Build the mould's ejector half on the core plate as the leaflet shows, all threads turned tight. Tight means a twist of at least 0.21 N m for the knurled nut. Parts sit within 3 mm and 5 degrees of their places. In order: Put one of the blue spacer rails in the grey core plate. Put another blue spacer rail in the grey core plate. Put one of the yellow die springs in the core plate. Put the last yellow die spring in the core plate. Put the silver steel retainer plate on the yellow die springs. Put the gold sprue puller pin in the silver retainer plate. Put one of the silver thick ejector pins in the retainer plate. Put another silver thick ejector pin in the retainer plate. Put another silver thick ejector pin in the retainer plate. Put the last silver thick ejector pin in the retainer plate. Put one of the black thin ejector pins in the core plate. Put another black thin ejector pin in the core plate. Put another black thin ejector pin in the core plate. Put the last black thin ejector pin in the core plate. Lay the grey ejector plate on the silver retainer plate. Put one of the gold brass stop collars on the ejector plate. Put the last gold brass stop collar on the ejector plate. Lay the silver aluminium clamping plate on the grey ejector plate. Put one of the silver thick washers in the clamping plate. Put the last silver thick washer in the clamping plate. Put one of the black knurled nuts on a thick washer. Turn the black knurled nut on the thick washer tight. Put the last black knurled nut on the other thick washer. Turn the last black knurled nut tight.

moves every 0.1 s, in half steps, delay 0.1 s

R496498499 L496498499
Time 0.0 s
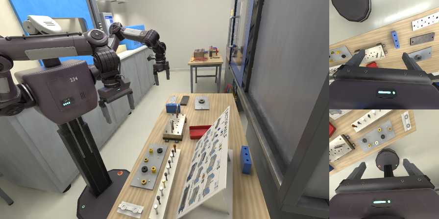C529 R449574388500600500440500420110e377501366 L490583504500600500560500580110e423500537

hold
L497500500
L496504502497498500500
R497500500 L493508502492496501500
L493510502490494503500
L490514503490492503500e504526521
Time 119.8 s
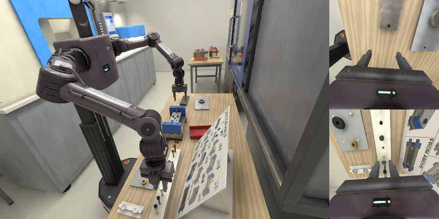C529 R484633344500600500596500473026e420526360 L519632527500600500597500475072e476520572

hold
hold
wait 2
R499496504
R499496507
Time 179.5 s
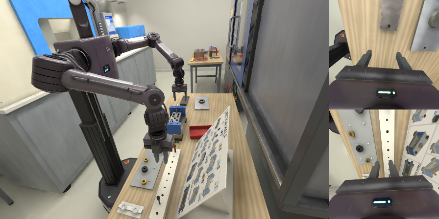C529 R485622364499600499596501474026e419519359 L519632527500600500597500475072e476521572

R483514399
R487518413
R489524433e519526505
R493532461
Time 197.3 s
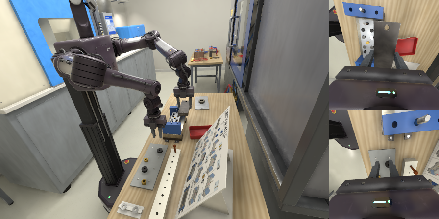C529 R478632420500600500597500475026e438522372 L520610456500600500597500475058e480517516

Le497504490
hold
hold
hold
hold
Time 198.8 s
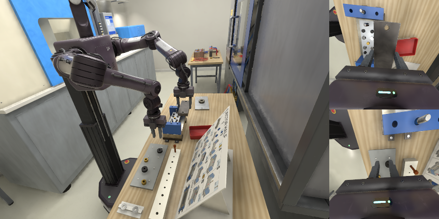C529 R478632420500600500597500475026e438522372 L520611457500600500597500475058e481517517

L481494508
L464494513
L446496516
L437498519e506496531
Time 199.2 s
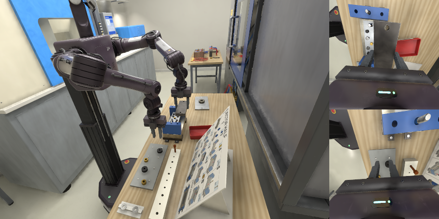C529 R478632420500600500597500475026e438522372 L515611458500600500597500475058e482517520

L441510517e504500521
L454522512e503512510
L474530507e501520498
L492528504e501518493
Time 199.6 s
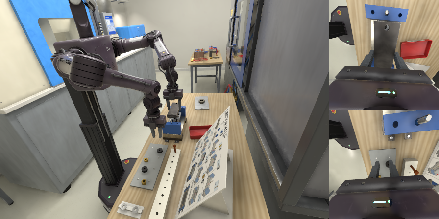C529 R477632420500600500597500475026e438522372 L504616461500600500597500475058e483517526

L499516502
L498506503
L496500505
L496500505
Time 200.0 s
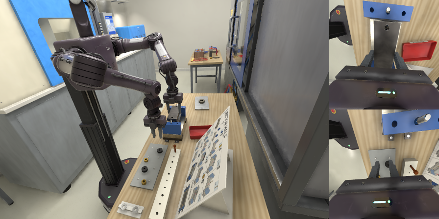C529 R478632420500600500597500475026e438521372 L504621461500600500597500475058e483520526

L498500503
L499500502
hold
hold
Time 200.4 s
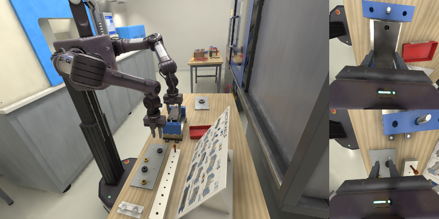C529 R478632420500600500597500475026e438521372 L504622461500600500597500475058e483521526

hold
hold
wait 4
L499502502
L498512503
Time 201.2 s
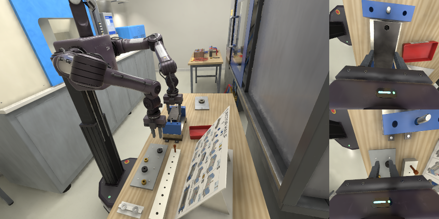C529 R478632420500600500597500475026e438521372 L504622461500600500597500475058e483521526

L498520503
L498522503
L498516503
L498504503
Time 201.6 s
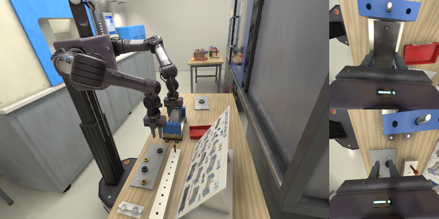C529 R478632420500600500597500475026e438521372 L504628461500600500597500475058e483525525

hold
hold
L498500503500500500514
hold
hold
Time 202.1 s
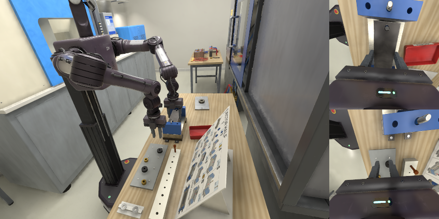C529 R477632420500600500597500475026e438521372 L504629461500600500597500475058e483525524

hold
hold
hold
L496492502
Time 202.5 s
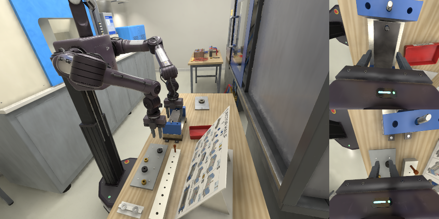C529 R477632420500600500597500475026e438522372 L504629461500600500597500475072e483526524

L496478502
L500462510
L503450522
L506454541
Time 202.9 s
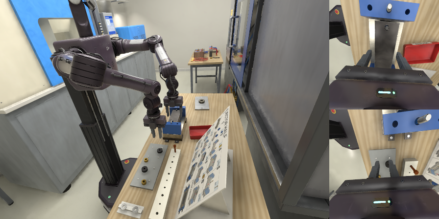C529 R477632420500600500597500475026e438521372 L504625461500600500597500475072e483523526

L512470566e503472551
L515488584
L518496593
L520504597
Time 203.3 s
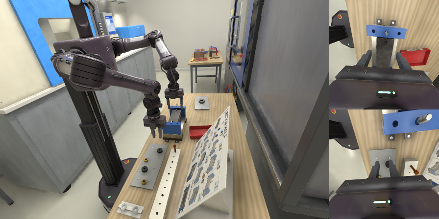C529 R477632420500600500597500475026e438522372 L507618474500600500597500475072e484517538

L520510597
L518514596
L517520595e487502558
L518526593e486500550
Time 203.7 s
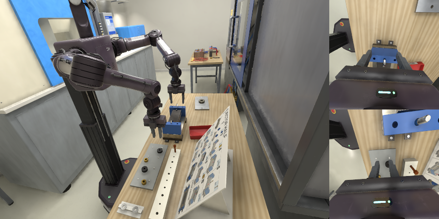C529 R478632420500600500597500475026e438522372 L512620496500600500597500475072e482517555

L519530592
L517530588
L517528582
L512524568
